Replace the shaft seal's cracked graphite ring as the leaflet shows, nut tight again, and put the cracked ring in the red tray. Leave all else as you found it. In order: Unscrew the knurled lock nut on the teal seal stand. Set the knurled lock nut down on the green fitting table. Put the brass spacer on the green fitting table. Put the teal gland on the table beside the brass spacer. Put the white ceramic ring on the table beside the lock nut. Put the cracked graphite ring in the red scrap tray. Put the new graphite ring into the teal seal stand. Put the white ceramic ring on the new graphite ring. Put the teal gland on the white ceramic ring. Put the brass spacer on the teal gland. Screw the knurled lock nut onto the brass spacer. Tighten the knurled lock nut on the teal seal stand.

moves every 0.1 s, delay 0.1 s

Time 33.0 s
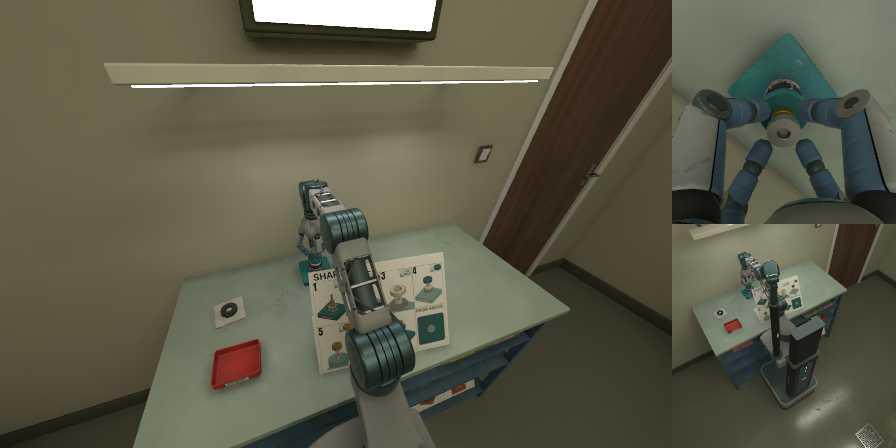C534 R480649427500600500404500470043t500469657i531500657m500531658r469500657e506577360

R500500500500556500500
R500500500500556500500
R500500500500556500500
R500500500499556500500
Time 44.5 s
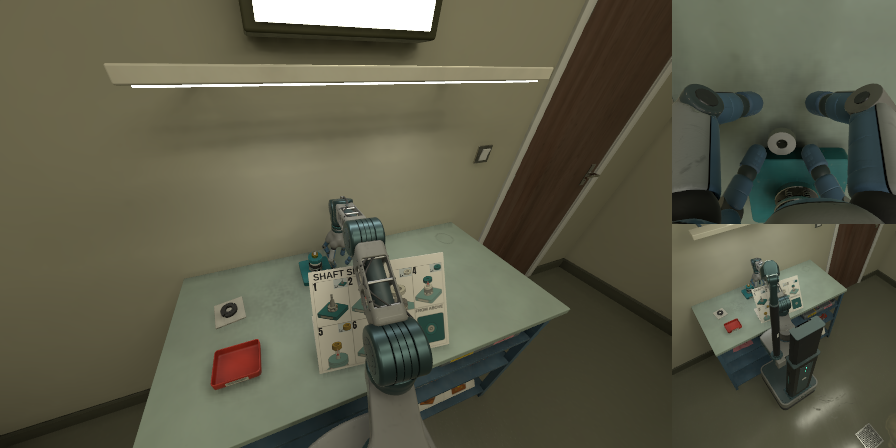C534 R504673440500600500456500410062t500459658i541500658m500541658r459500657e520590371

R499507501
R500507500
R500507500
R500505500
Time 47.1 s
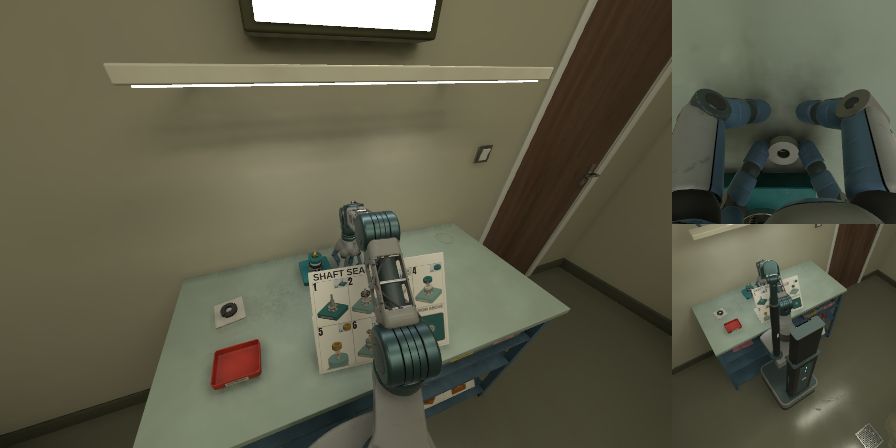C534 R515676430500600501456501410046t500469657i530500656m500534658r465500658e527582366

R508500472i501500501
R509500472m500497499r505500499
R508501475m500496499r505500499
R507502479r505500499
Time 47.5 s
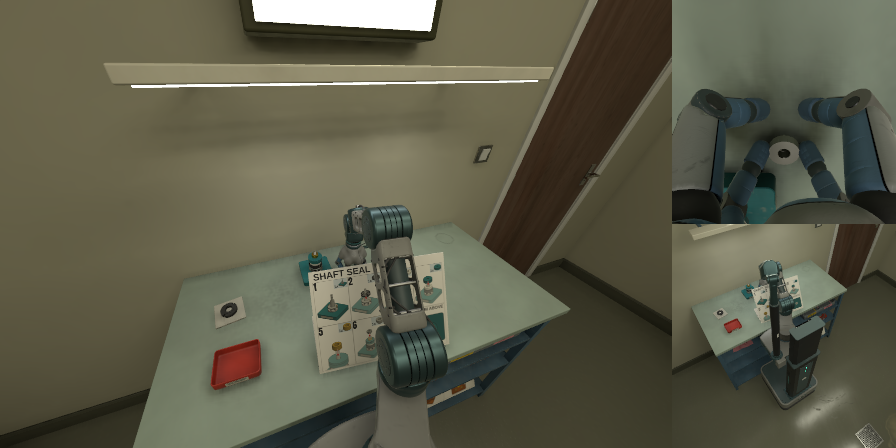C534 R519676419500600501456501410047t500468658i532500658m500534658r466500658e531574359

R504502487m500495499r506500499
Rr506500498
Rm500494498
Rr506500498
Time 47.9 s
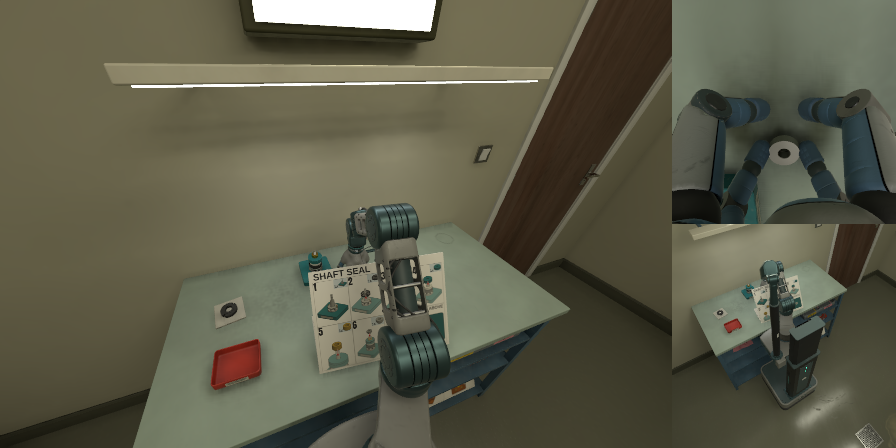C534 R520677414500600500456500410047t500468658i532500658m500534658r467500658e532571356

Rm500493498r506500498
Rt500494500i506500500m500500498r500500498
Rr499500498
Rm500501498r498500498
Rm500501499r498500499
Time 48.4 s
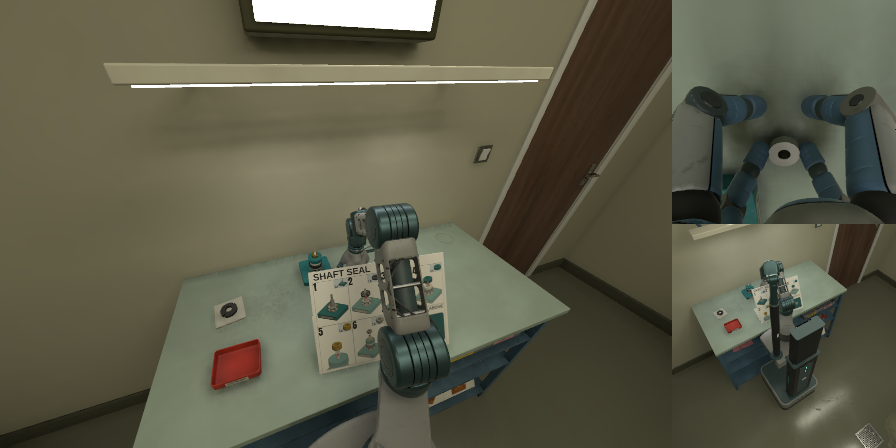C534 R520677414500600500456500410053t500463658i537500658m500535657r465500657e532571356

R500495499
R500485499m500501500r499500500
R500474500m500501501r499500501
R498465501m500502501r499500501
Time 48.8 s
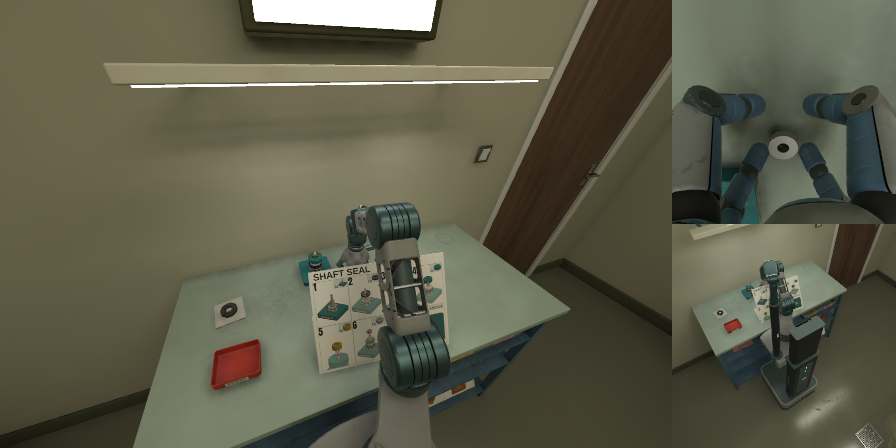C534 R520673414500600500456500410055t500462658i538500658m500536656r463500656e532570355

R493460503r499500501
R485457505
R476459508
R468466510
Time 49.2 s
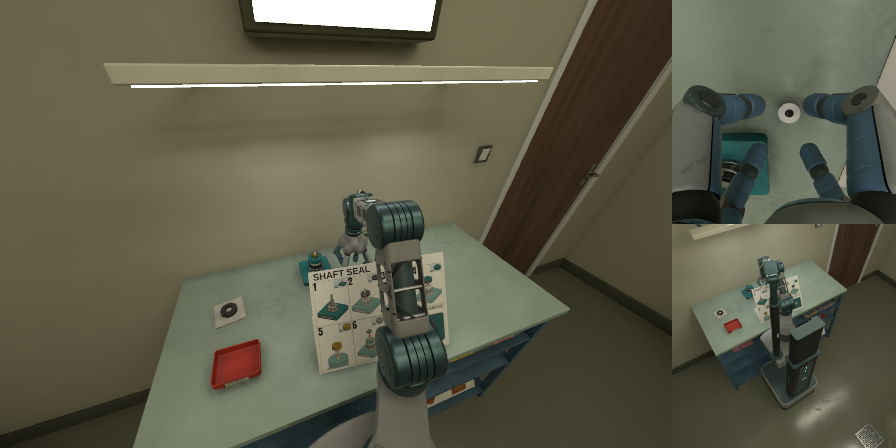C534 R516656416500600501456501410057t500462658i538500658m500538657r462500657e532565350

R461474513
R456482514
R453489515
R453495515
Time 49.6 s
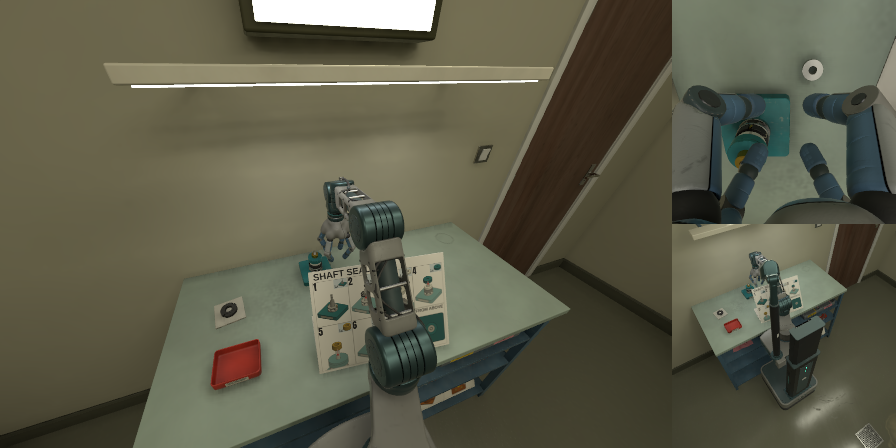C534 R499645421500600500456500410057t500462658i538500658m500538657r462500657e523567352

R455501515
R462511512
R473518509
R488521505
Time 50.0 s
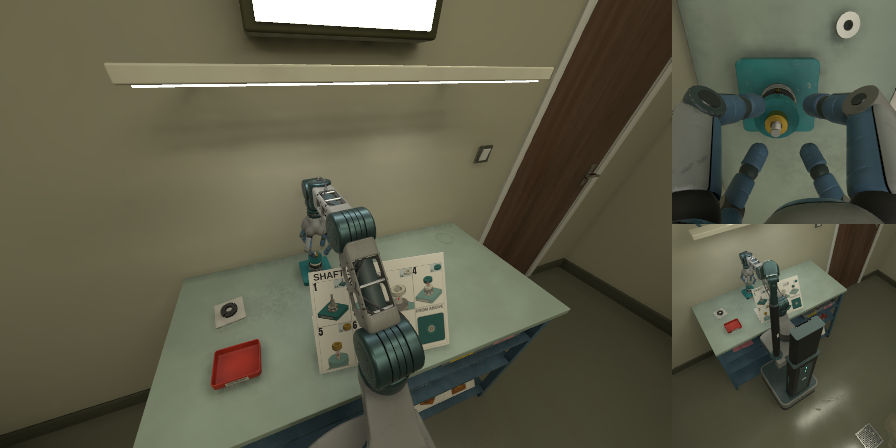C534 R482647426500600500456500410057t500462658i538500658m500538657r462500657e510576359

R497517501
R500509500
R500502500
hold
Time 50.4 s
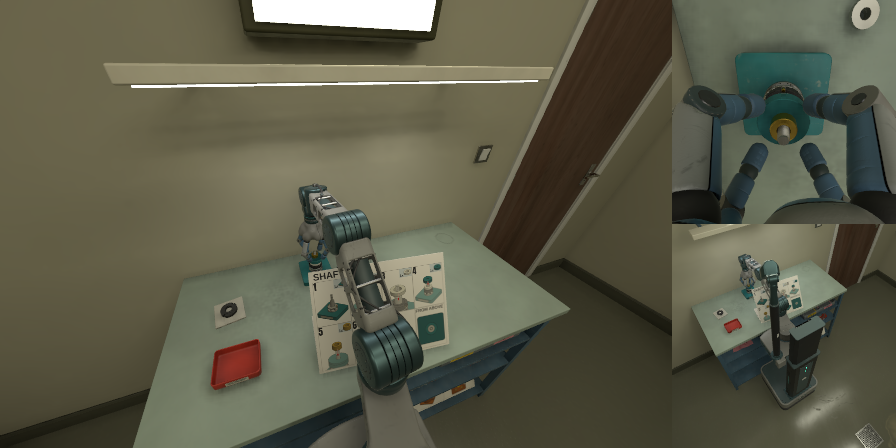C534 R480653427500600500456500410057t500462658i538500658m500538657r462500657e508579361

hold
Rt500505500i494500500m500496500r505500500
hold
Rt500505500m500496500r505500500
Rt500505500i494500500m500496500r505500500
Rt500505500i495500500m500496500r505500500
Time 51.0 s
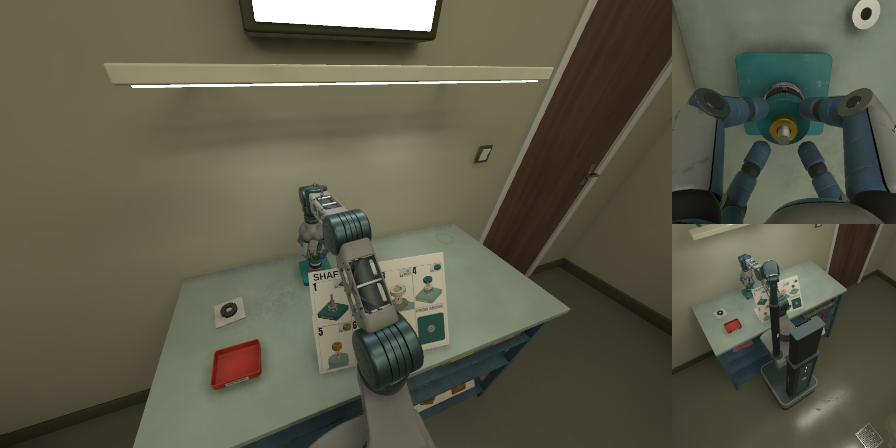C534 R480653427500600500456500410048t500467658i533500658m500534657r467500657e508578361

Rt500505500i494500500m500496500r505500500
Rt500505500i494500500m500496500r505500500
Rt500505500i494500500m500496500r505500500
Rt500505500i494500500m500496500r505500500
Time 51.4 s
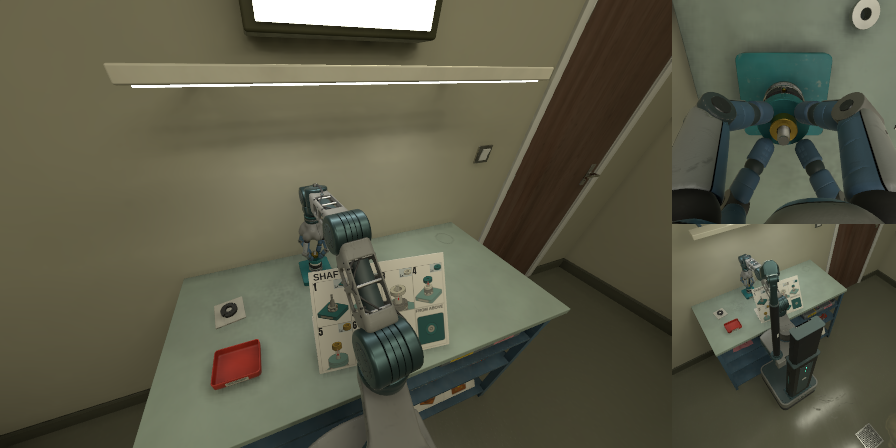C534 R480653427500600500456500410038t500473658i527500658m500530657r472500657e508578361

Rt500505500i494500500m500496500r505500500
Rt500505500i494500500m500496500r505500500
Rt500506499i499500499m500496500r505500500
Rt500500499i500500499m500496500r500500499
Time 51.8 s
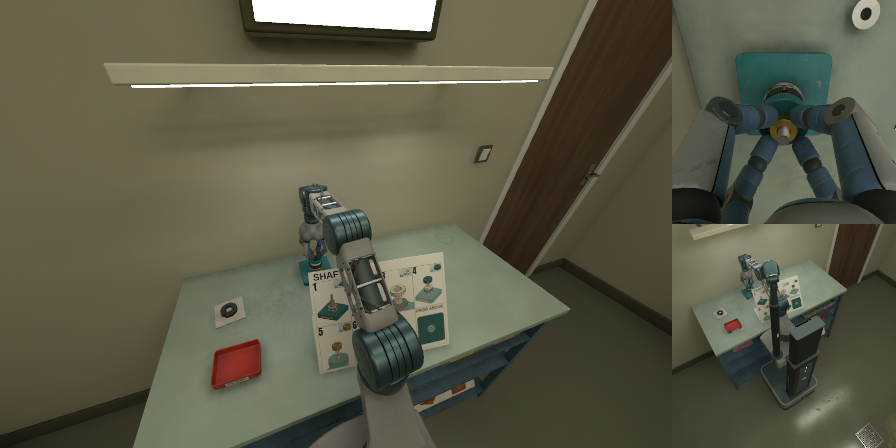C534 R480653427500600500456500410027t500479658i521500658m500525657r477500658e508578361

Rm500496500r499500499
Rt500503499i497500499m500499500r504500499
Rt500508497i490500496m500494497r511500496
Rt500511496i485500494m500489495r516500494
Rm500489495
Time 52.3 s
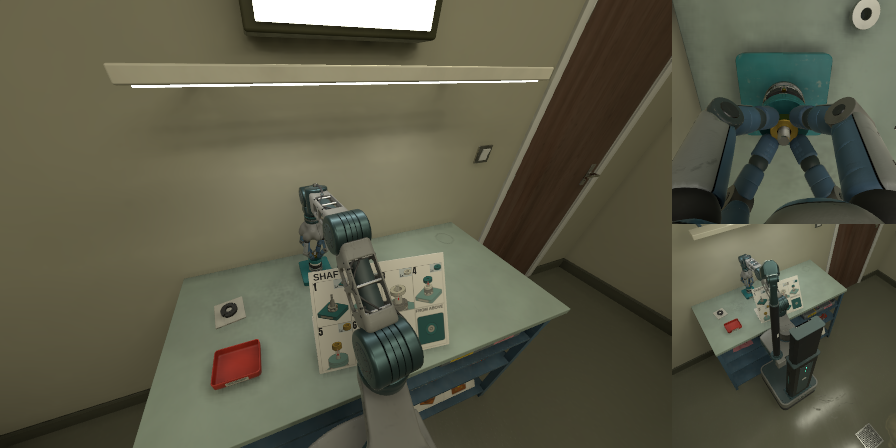C534 R480653427500600500456500410023t500480657i520500657m500522657r479500657e508578361

R500497499m500489495r514500494
R500490499
R500483500
R499478500
R494478497
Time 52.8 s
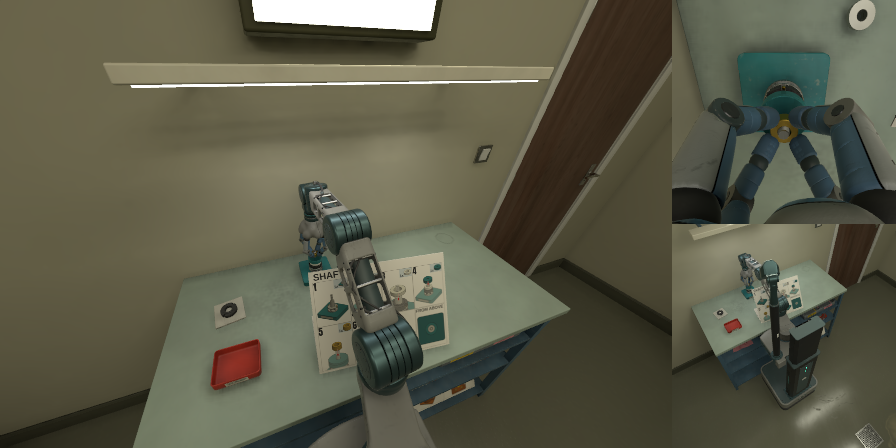C534 R480649427500600500456500410022t500481657i520500658m500522657r479500658e508578361

R481482492500501500500
R467490486500502500500
R458502482500504500500
R457516481499505500500i487499494
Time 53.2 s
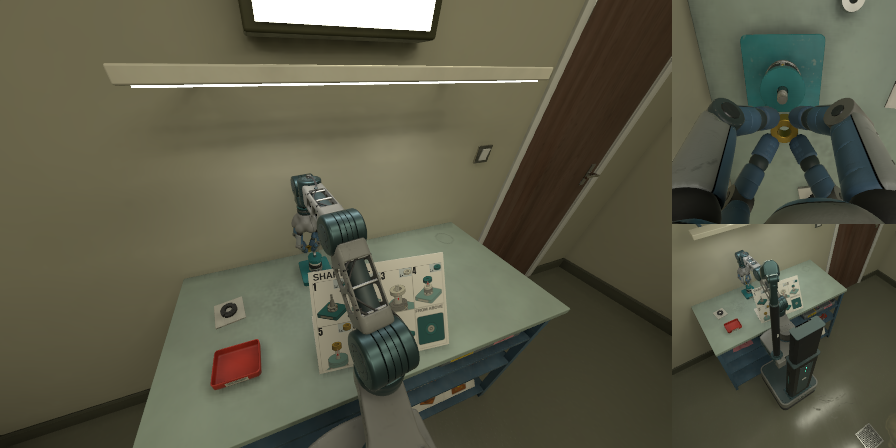C534 R472642424500600500455500411022t500481657i520500658m500522657r479500658e504577359

R462529483500506500500t500510495i485499492m500487493r516499492
R469539487500506500500t500511495i483499492m500485493r518499491
R478546491500506500500t500512494i482499490m500484492r520499490
R486548495500506500500i482499491r520499490
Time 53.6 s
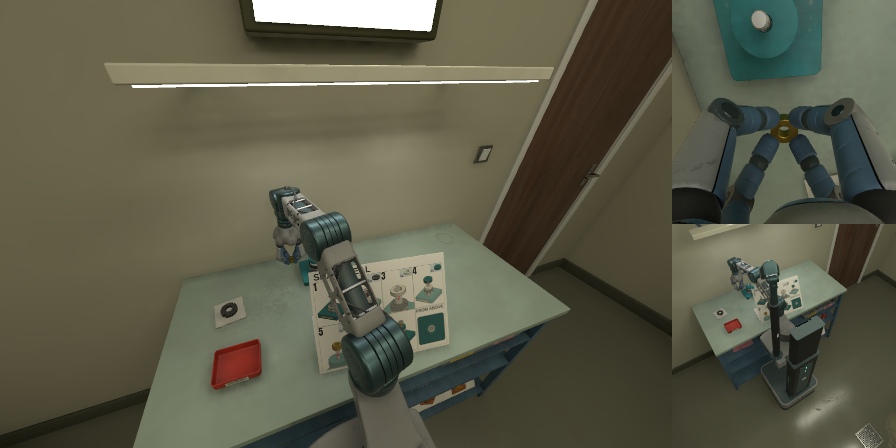C534 R456653417500600500447500415022t500481657i520500658m500521657r479500658e495579356

R493547497500505501500i482499491r520499490
R497540498500503501500i482499491r520499490
R500529499
R500518500
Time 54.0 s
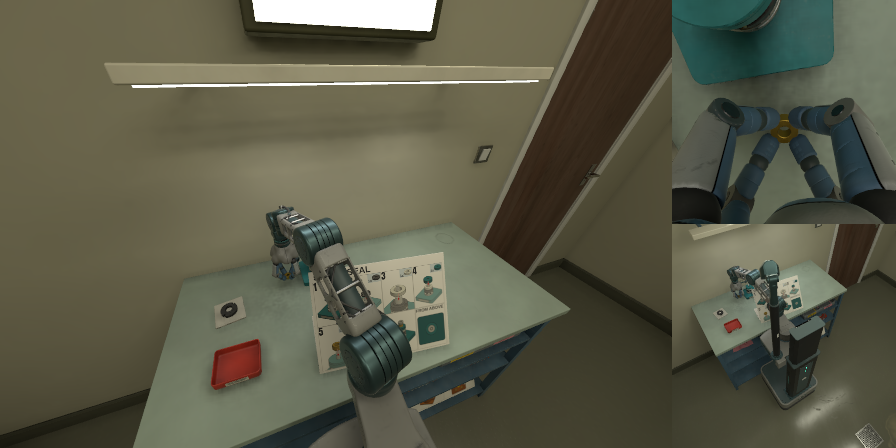C534 R452673415500600499441500419021t500481657i520500657m500521657r479500658e491584359

hold
Rt500511495i484499492m500486493r518499491
R501501500t500509496i486499493m500488494r516499492
Rt500508497i487499494m500489495r514499493
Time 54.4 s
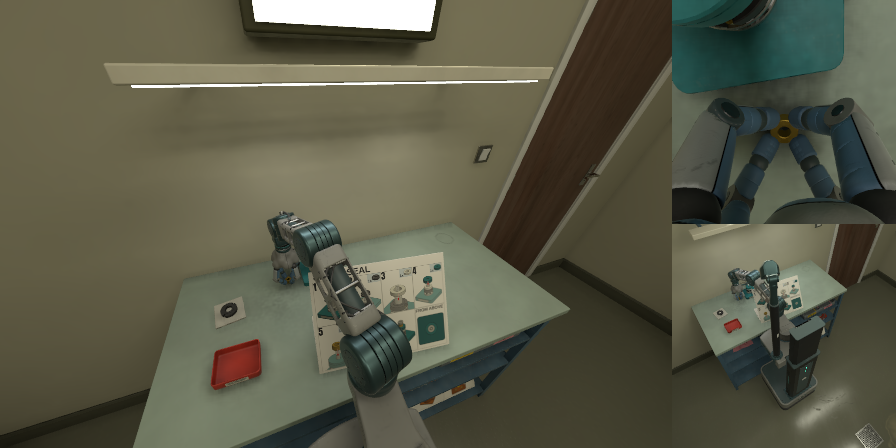C534 R452677415500600500441500419022t500481657i520500657m500522657r479500658e490586360

Rt500507497i489499495m500491496r512499494
Rt500503499i495500498m500496498r505500498
Rt500499500i501500500m500501500r499500500
R500500500t500497500i503500500m500503500r497500500
R500499500t500496500i505500500m500504500r496500500
R500493500t500485499i515500499m500515500r486500499
R501484500t500477500i522500500m500522501r479500500
R502473501t500482500m500516500
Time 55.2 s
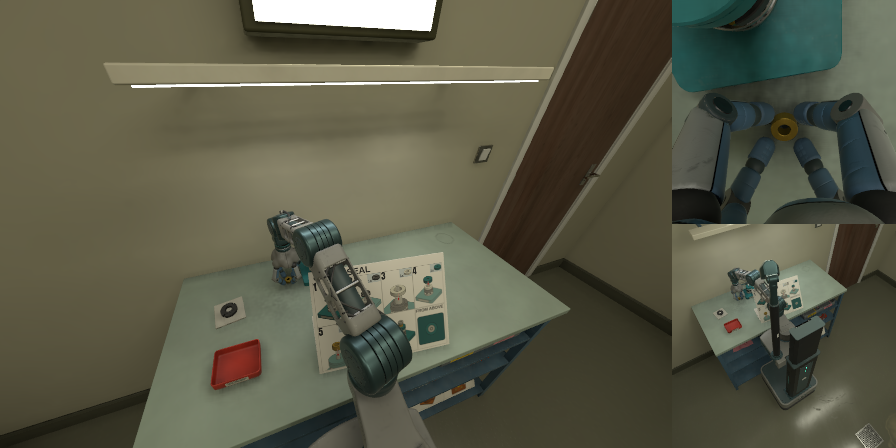C534 R452675415500600500441500419043t500470657i530500657m500532657r470500657e491585359

R503464502m500509500
R508458503500501500500
R514457506
R524461510
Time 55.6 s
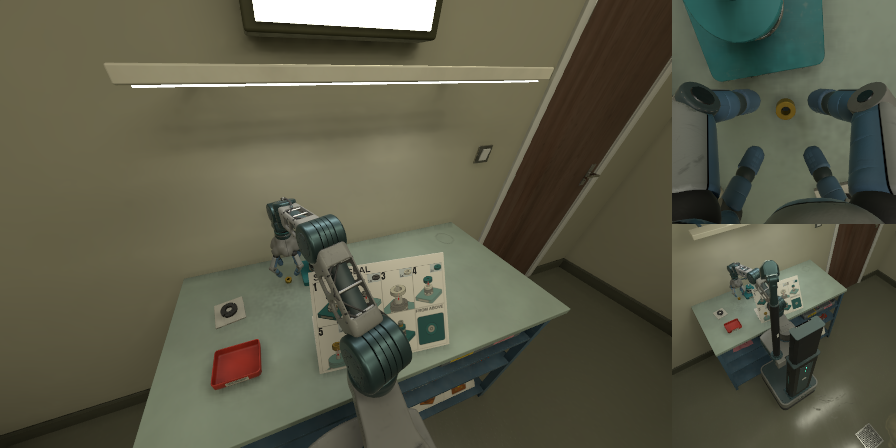C534 R455659416500600500441500419069t500456657i545500658m500544657r455500658e493580357

R532468514
R538478517
R542488518
R539499517
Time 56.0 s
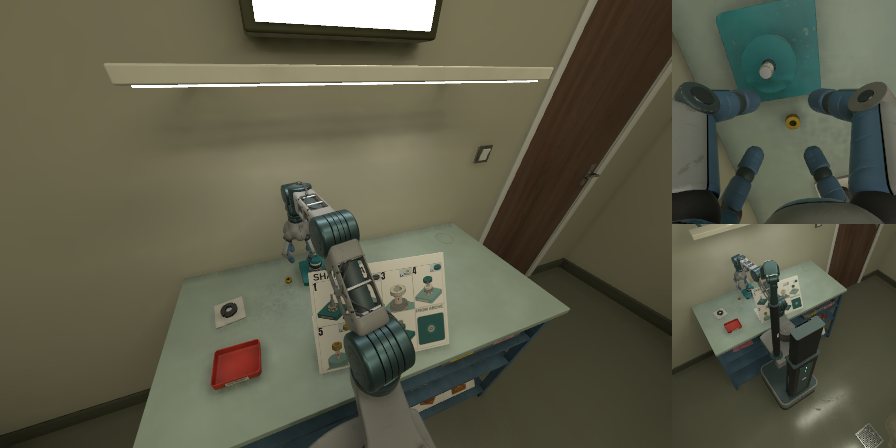C534 R468647422500600500441500419069t500456657i545500658m500544657r455500658e500577358

R532508514
R519516508
R507520503
R501519500
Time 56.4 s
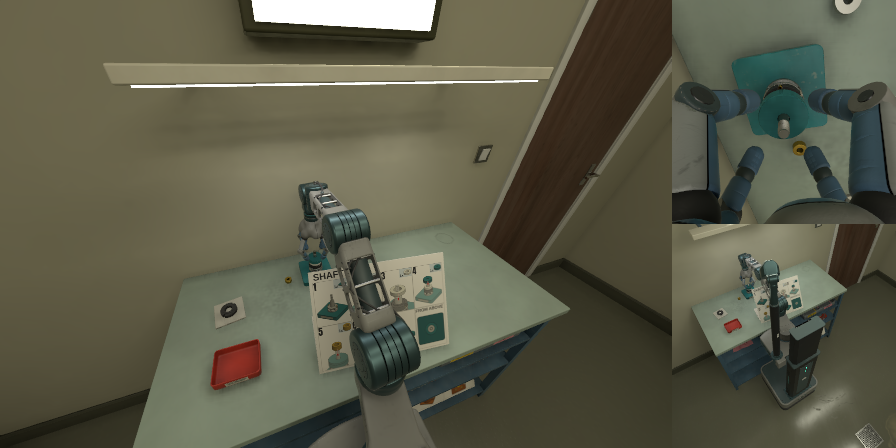C534 R480652427500600500441499419069t500456657i545500658m500544657r455500658e507578361

R499516499
R500510500
R500504500
hold
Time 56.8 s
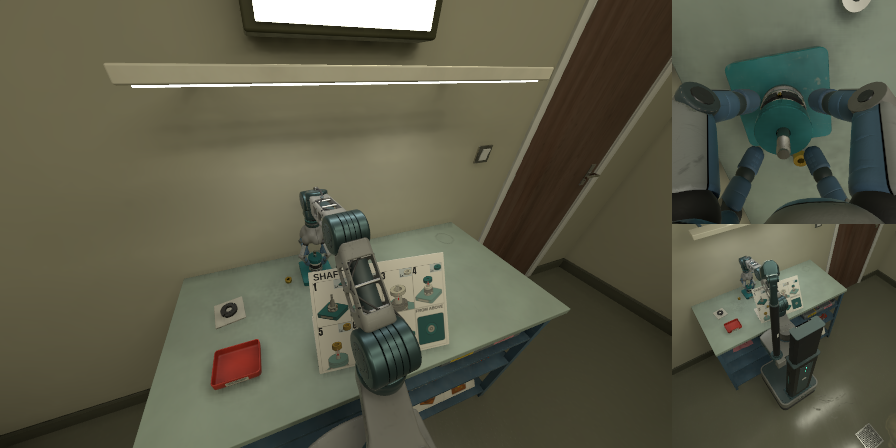C534 R480657427500600500441500420069t500456657i545500658m500544657r455500658e507579362

hold
Rt500505500i494500500m500495500r506500500
hold
Rt500505500i494500500m500495500r506500500
Rt500505500i494500500m500495500r506500500
Rt500505500i494500500m500495500r506500500
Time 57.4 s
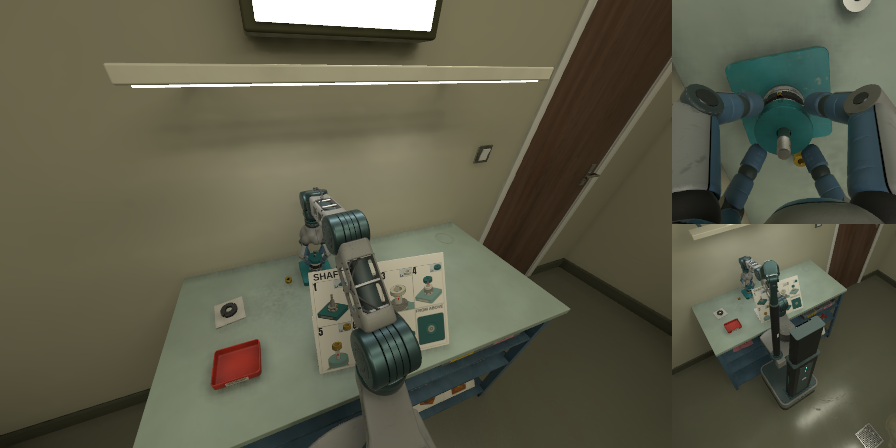C534 R480657427500600500441500420060t500461657i539500658m500540657r461500658e507579362

Rt500505500i494500500m500495500r506500500
Rt500501500i498500500m500499500r502500500
Rt500505498i492500497m500493498r508500497
Rt500509496i485500494m500486495r515500494
Rt500513495i480500492m500481493r521500492
R500495500
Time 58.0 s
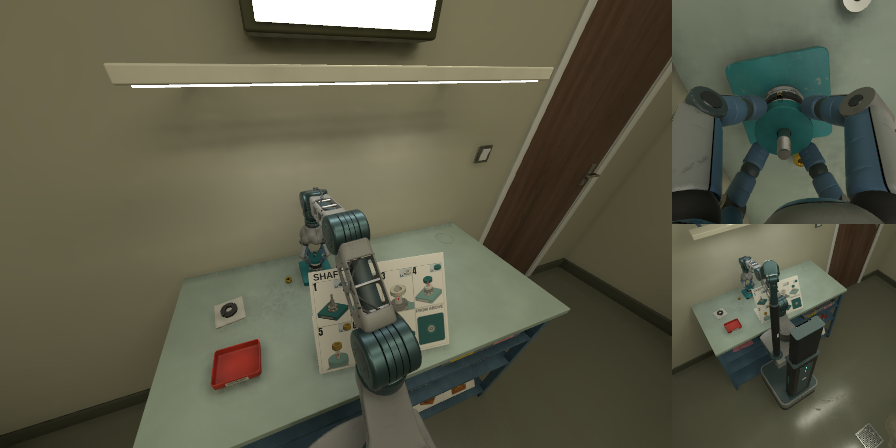C534 R480657427500600500441500420052t500465657i535500658m500536657r465500658e507579362

R500485500
R500474500
R500467499
R496468495
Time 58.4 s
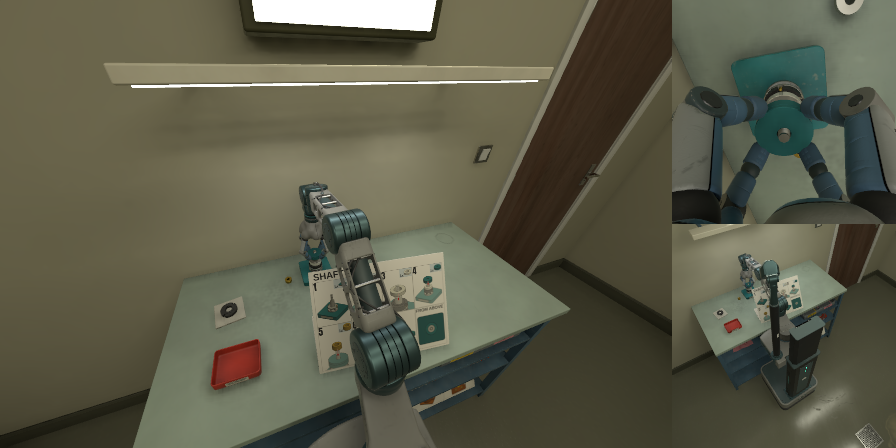C534 R480650427500600500441500420051t500465657i535500657m500536657r465500658e508578361

R486476484
R476486473
R469496464
R467504461
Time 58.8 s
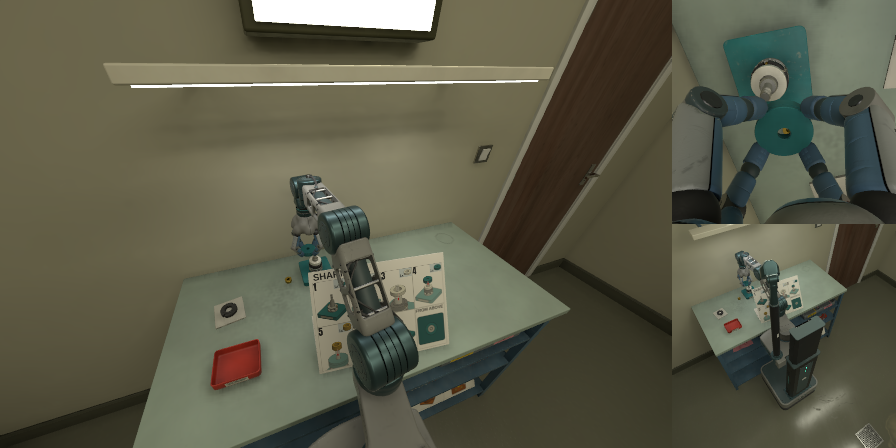C534 R473641419500600500441500420051t500465657i535500657m500536657r465500658e506573356

R467512460e492489479
R469519462
R472528467
R476535472
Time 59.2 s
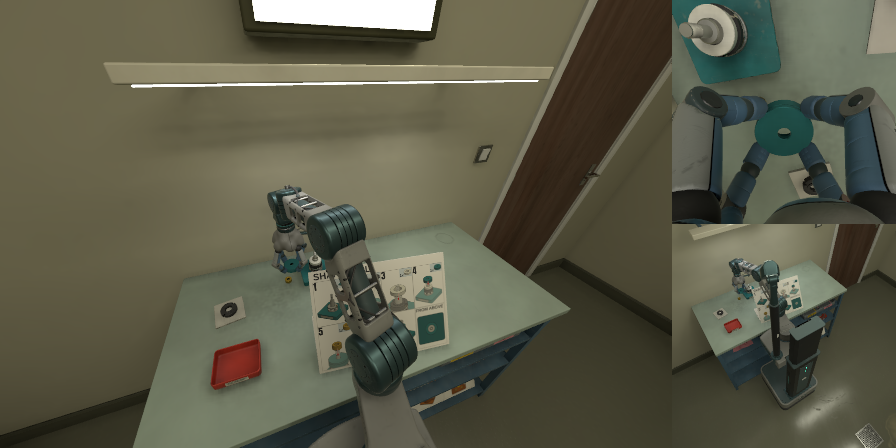C534 R459647403500600500441500420051t500465657i535500657m500536657r465500658e502568346

R481543478
R487546485
R493545492
R497539496
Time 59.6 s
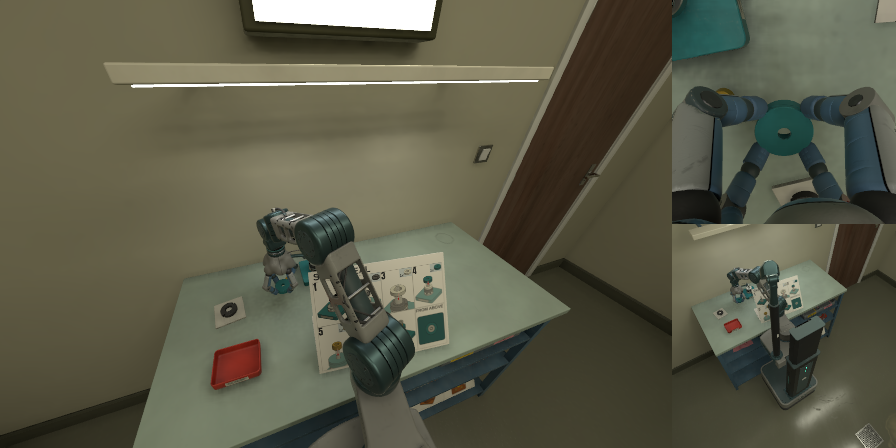C534 R452666394500600500441500420051t500465657i535500657m500536657r465500658e496569345

R500528499
R501517500
R501507500
hold
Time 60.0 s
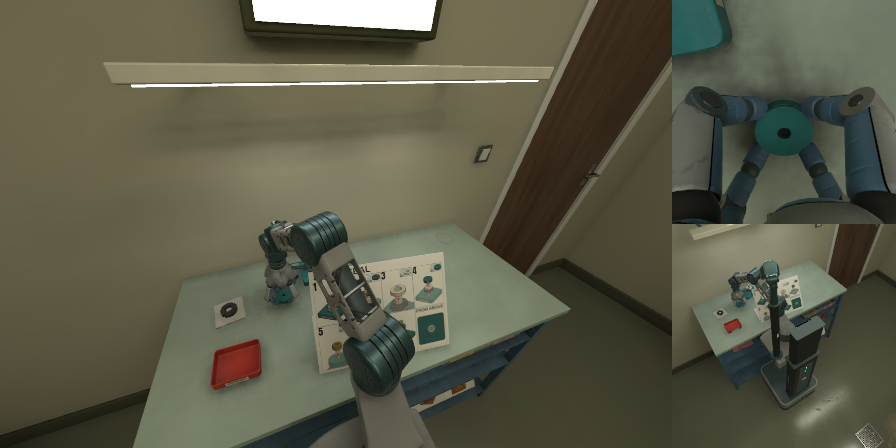C534 R452677394500600500441500420051t500465657i535500657m500535657r465500658e493573348

hold
R500500500500499500500t500509497i484500494m500484494r517500494
Rt500504499i493500498m500493498r507500498
Rt500499500i501500500m500501500r499500500
R500498500t500497500i503500500m500503500r497500500
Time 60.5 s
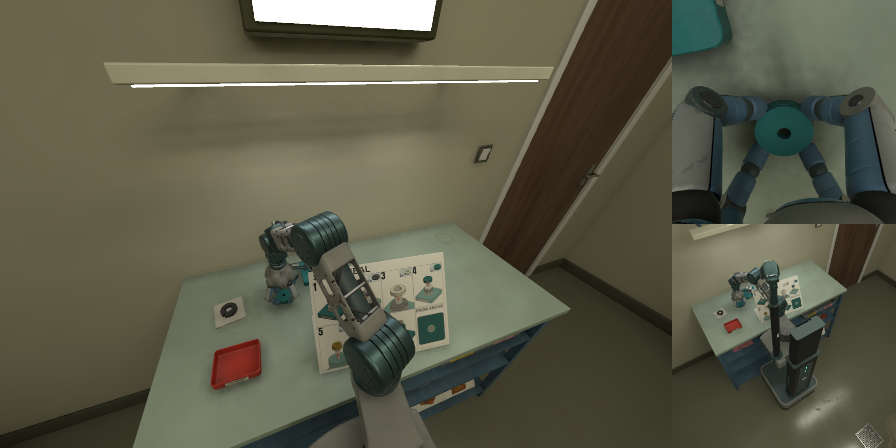C534 R452677394500600500441500419052t500465657i535500657m500536657r465500658e493573348

R500489500t500496500i504500500m500505500r495500500
R500478500t500492500i508500500m500508500r492500500
R501467502t500494500m500506500
R504459505i504500500r496500500
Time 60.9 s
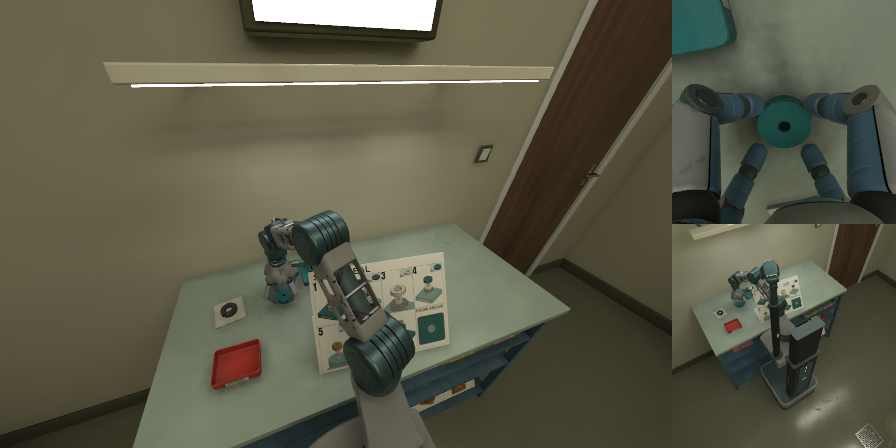C534 R452672393500600500441500419062t500459657i540500658m500541657r459500658e494572347

R509456510m500501500
R515456517
R521462525
R527470531
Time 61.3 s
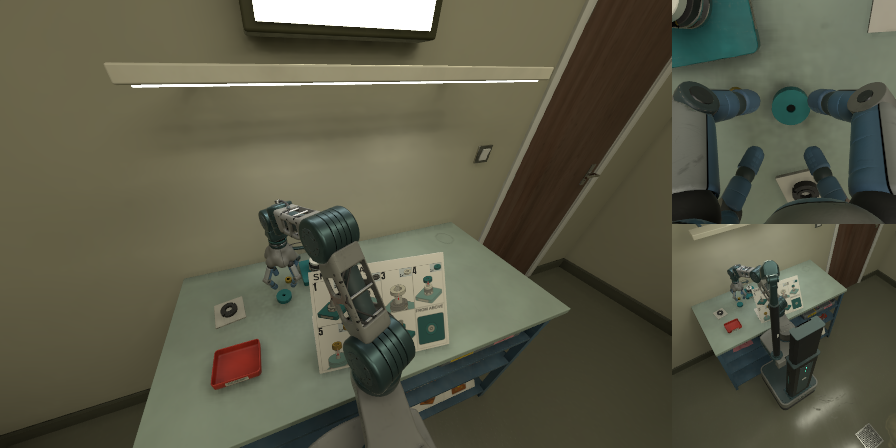C534 R455654398499600500441500419069t500456657i544500658m500544657r455500658e499567344

R531479536
R533487538
R534494540
R533501539
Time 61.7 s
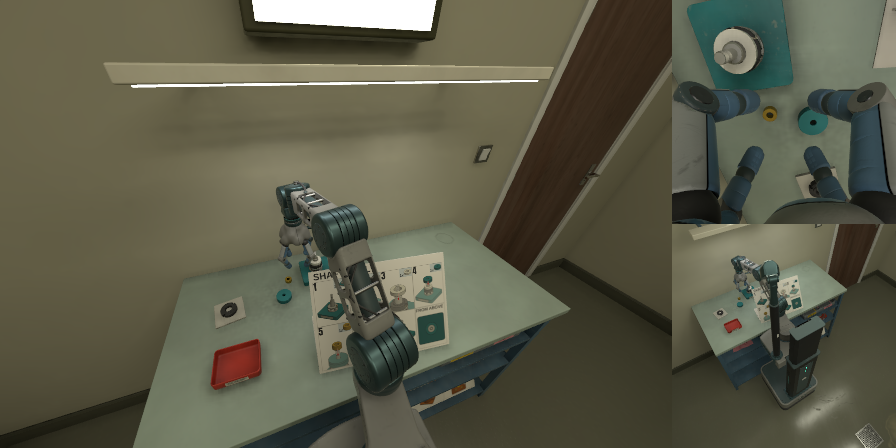C534 R467644412499600500441499419069t500456657i544500658m500544657r455500658e504570351

R527512532
R520522523
R511527512
R504528505
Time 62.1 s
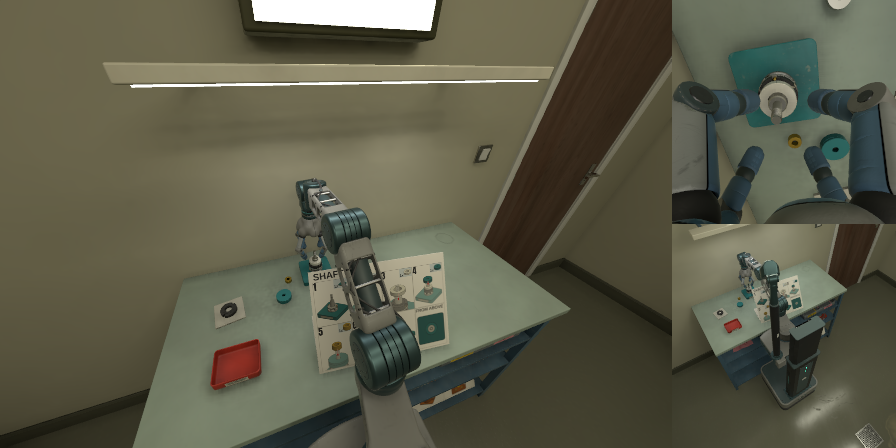C534 R479648426500600499442499419069t500456657i544500658m500544657r455500658e508577360

R500526500
R499522499
R500513500
hold
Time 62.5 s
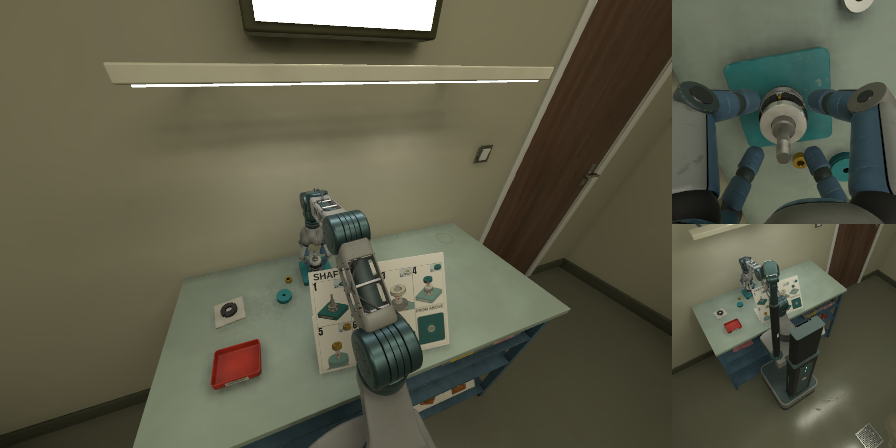C534 R480659427500600499441499419069t500456657i544500658m500544657r455500658e508580362

hold
hold
Rt500504501i494500500m500495500r506500500
hold
Rt500504500i494500500m500495500r506500500
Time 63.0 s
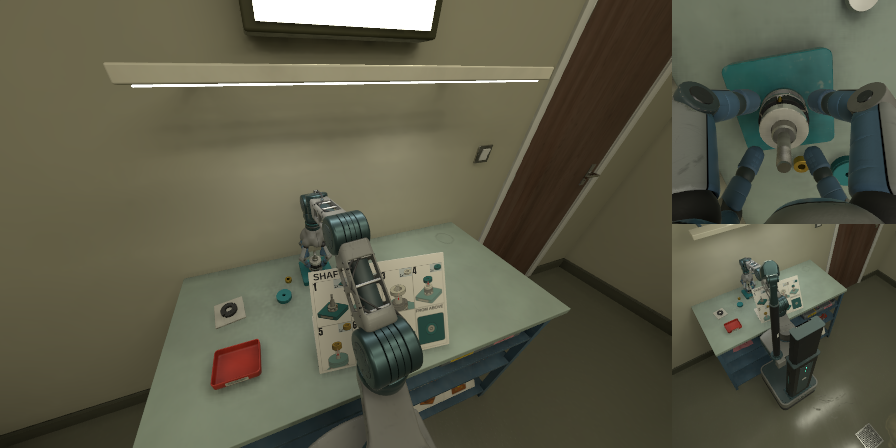C534 R480660427500600500441500419068t500457657i543500658m500544657r456500658e508580362

Rt500506500i494500500m500495500r506500500
Rt500506500i494500500m500495500r506500500
Rt500505500i494500500m500495500r506500500
Rt500506500i494500500m500495500r506500500
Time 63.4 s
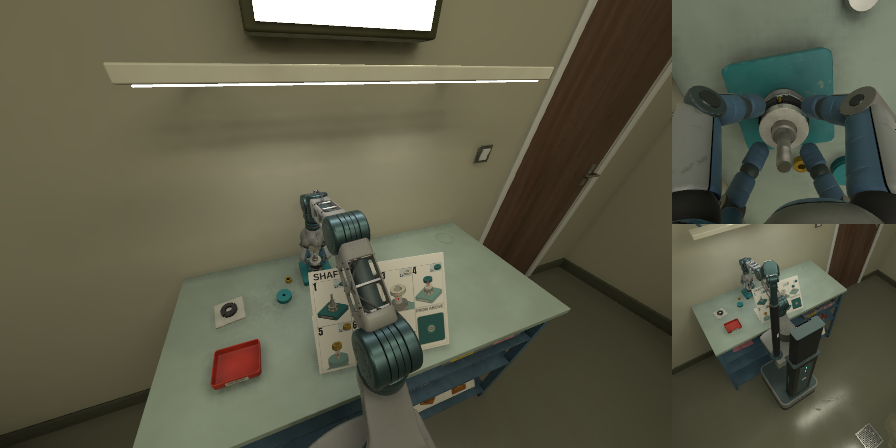C534 R480660427500600500441500419054t500464658i535500658m500537657r464500658e508580362

Rt500506500i494500500m500496500r506500500
Rt500505500i499500500m500496501r501500500
Rt500502499i496500498m500498499r505500498
Rt500506497i489500496m500492497r511500496
Rt500510496i483500494m500486495r517500494
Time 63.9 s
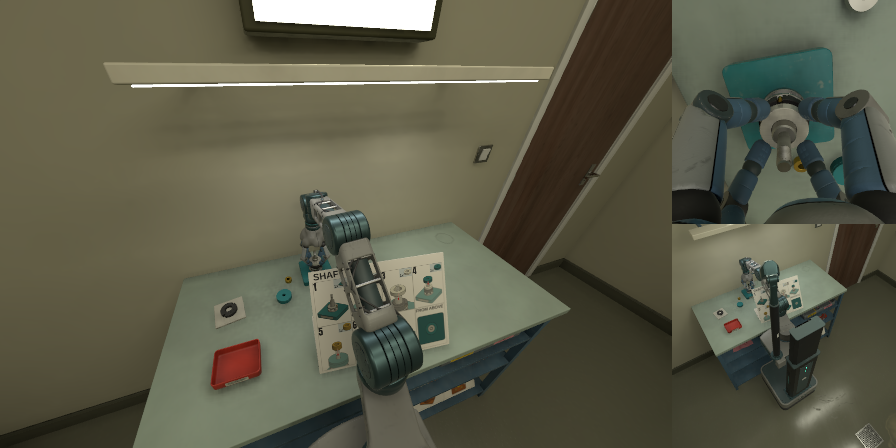C534 R480660427500600500441500419046t500468658i532500658m500533658r468500658e508580362

R500496500t500511496i482500493m500485494r518500493
R500487500m500485494
R500478500
R500473499
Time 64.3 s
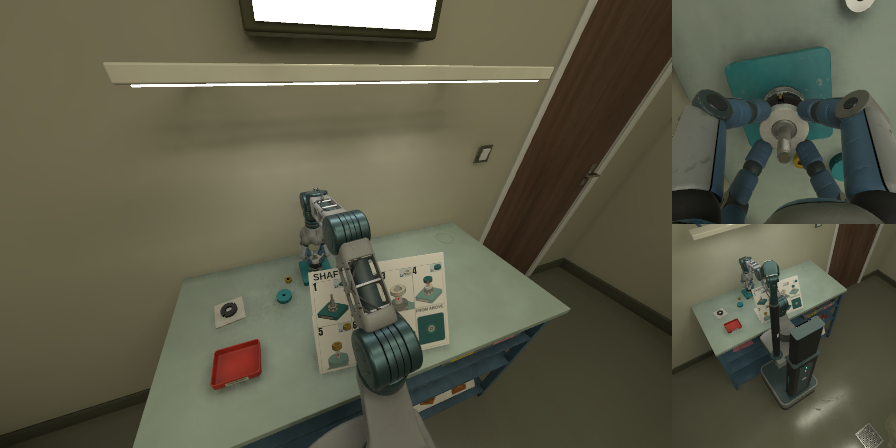C534 R480657427500600500441500419043t500469657i531500658m500532657r469500658e508579362

R500472499
R500472500
R510476502
R526481505
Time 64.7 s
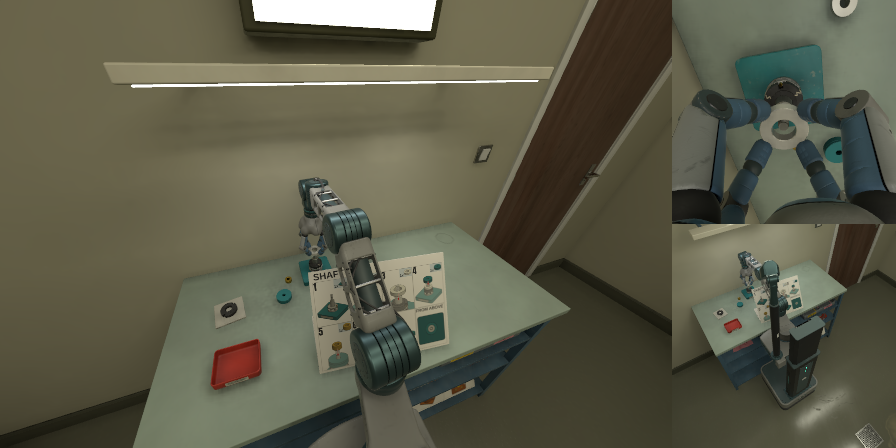C534 R480645427500600500441500419043t500469657i531500658m500532657r469500658e508577360

R543491508500501499500
R552503509
R551517509500500500500
R547529509
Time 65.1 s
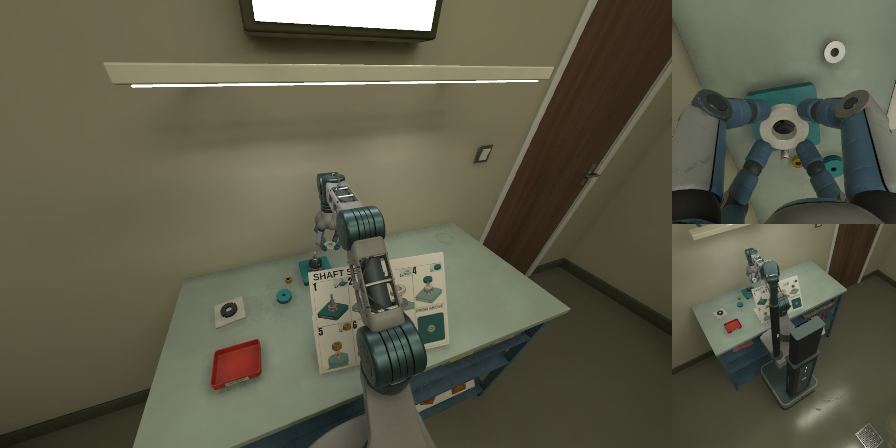C534 R498643430500600500441500419043t500469657i531500658m500532657r469500658e516575361

R538539507
R528547505
R518550503
R509549501
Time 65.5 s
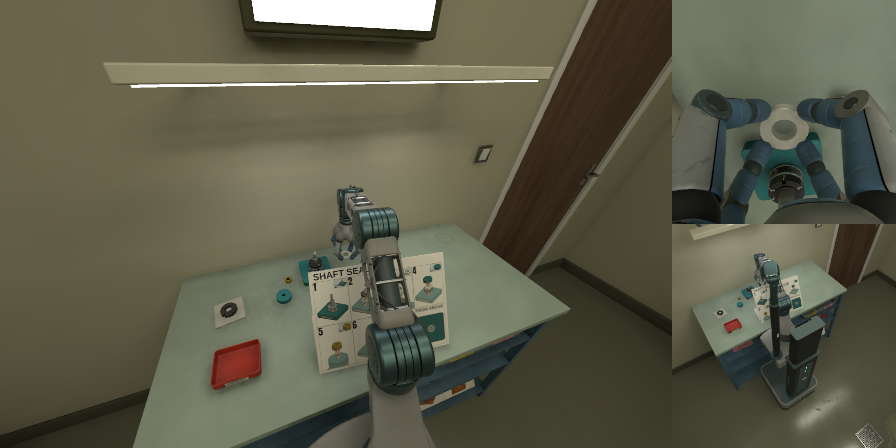C534 R513661433500600500441500419043t500469657i531500658m500532657r469500658e525578364

R503541500
R500528500
R500515500
R500506500
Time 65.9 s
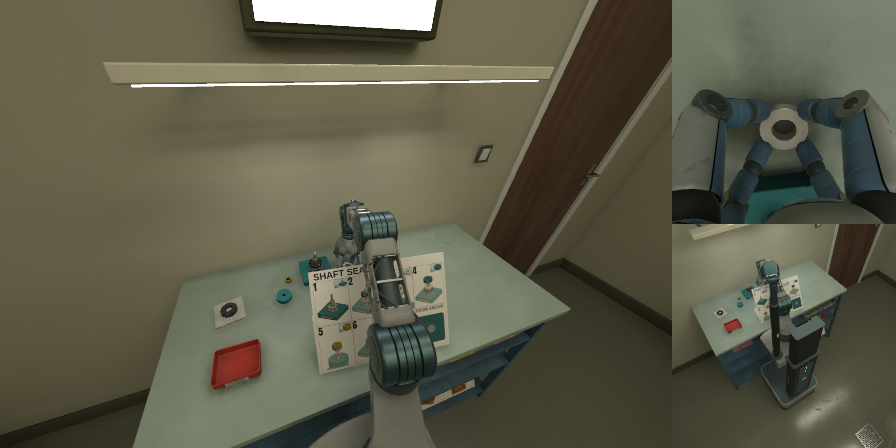C534 R515676433500600500441500419043t500469657i531500658m500532657r469500658e526583368

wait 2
Rt500505498i491500497m500493497r509500497
Rt500499500i499500500m500499500r499500500
R500500500t500498500i502500500m500502500r498500500
R500499500t500496500i504500500m500504500r496500500
R500492500t500490500i511500500m500511500r490500500
R500483500t500489500i512500499m500512500r489500499
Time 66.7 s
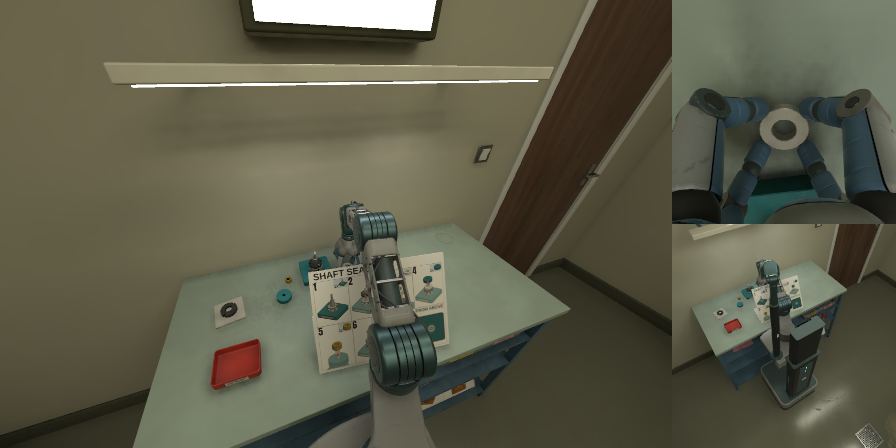C534 R515677433500600500441500419049t500467657i534500658m500534657r466500658e526583368

R498470500t500493500i508500499m500507500r493500499
R494460499
R486454497
R477455495
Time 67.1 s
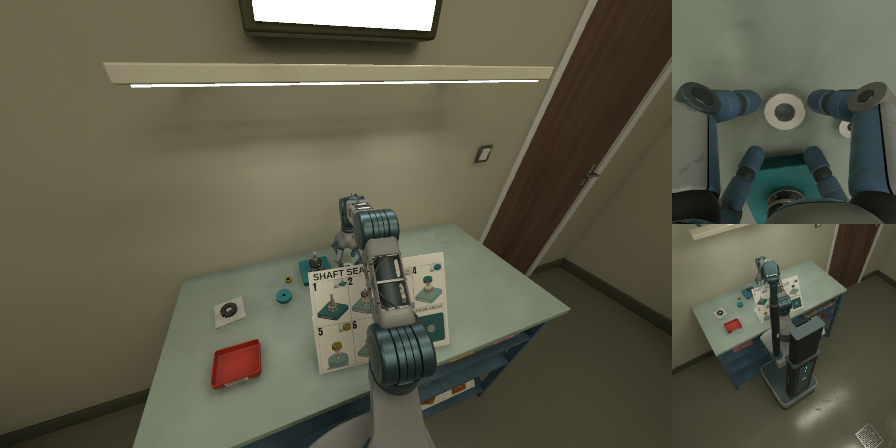C534 R514665433500600501441500419068t500457657i544500657m500544657r457500657e526579365

R466463494i499500500
R458472493
R452482492
R450491491
